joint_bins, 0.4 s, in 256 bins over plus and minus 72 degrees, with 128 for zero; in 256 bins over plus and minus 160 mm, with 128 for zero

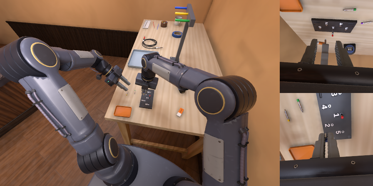R joints -45 57 1 66 -10 68 41, 438 186 94, -2 11 -99, 17 -98 -11, 5. L joints 36 17 8 99 24 71 -119, 419 289 118, 12 -70 -71, 98 17 0, 36. Torso joints 419. Camera 41 34 626, 56 26 -79, 41 -91 0

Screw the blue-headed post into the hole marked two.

125 134 124 127 123 130 131 0 128 128 128 128 128 128 128 83 128
